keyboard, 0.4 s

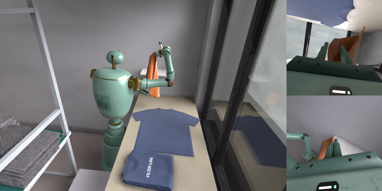R 128 421 1700, -38 30 87, 82 -32 47, 3. L 46 864 1677, 89 38 -24, 26 0 96, 38. Base. Camera 1877, 0 47 88, 100 -1 0

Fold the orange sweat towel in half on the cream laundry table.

R> x3 L> d4 f2 s2
